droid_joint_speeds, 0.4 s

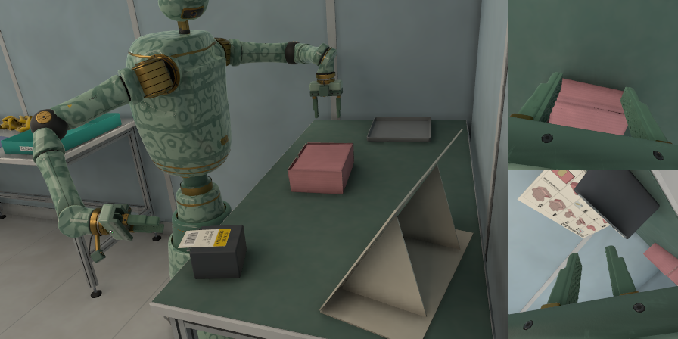R joints 110 134 -142 89 -4 67 -30, 220 -580 114, 97 22 -10, -21 55 -81, 30. L joints 86 38 -81 97 120 -114 6, 494 181 162, -1 0 -100, 100 0 -1, 70. Torso joints 345. Base. Camera 798 -1320 595, -35 86 -38, 93 34 -12

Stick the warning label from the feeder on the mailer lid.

[-0.22, -0.28, -0.19, -0.02, 0.49, 0.13, 1.52, 0.73, 0.01, 0.00, 0.00, 0.01, 0.01, -0.01, 0.01, 0.37, -0.004, 0.000, 0.000, 0.000]
